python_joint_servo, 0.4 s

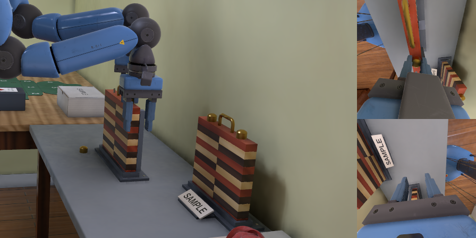R joints 10 11 99 0 -110 -99, 489 -285 198, 0 0 -100, -100 0 0, 44. L joints -33 31 73 0 -104 105, 529 -79 223, 0 0 -100, 95 -31 0, 25. Torso joints 832. Base. Camera 85 -1489 520, 38 90 -23, 93 -37 9
right.servo_j([0.170, 0.189, 1.734, 0.002, -1.928, -1.736])
right.gripper.move(0.044)
left.servo_j([-0.581, 0.546, 1.270, -0.001, -1.817, 1.837])
left.gripper.move(0.025)
torso.move(0.832)
base.move(0.000, 0.000, 0.000)

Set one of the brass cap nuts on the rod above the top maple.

left.servo_j([-0.582, 0.547, 1.268, 0.001, -1.817, 0.945])
left.gripper.move(0.000)
